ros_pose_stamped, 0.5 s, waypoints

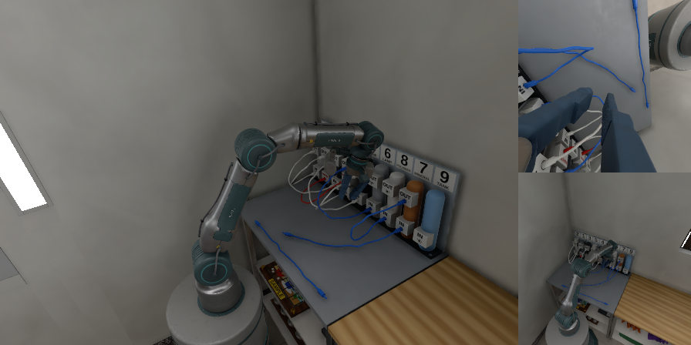R 551 -40 234, -21 22 -95, -79 54 29, 21. Base. Camera -55 -765 867, 33 82 -48, 89 -43 -13
pose: {position: {x: 0.5514, y: -0.0405, z: 0.2336}, orientation: {x: 0.456, y: -0.877, z: -0.146, w: 0.042}}
gripper: {position: 0.0209}
base: {forward: 0.0000, left: 0.0000, turn_left: 0.000}

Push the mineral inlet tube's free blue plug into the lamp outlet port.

pose: {position: {x: 0.4834, y: 0.0413, z: 0.2193}, orientation: {x: 0.725, y: -0.671, z: -0.113, w: 0.107}}
base: {forward: -0.0002, left: 0.0001, turn_left: 0.000}
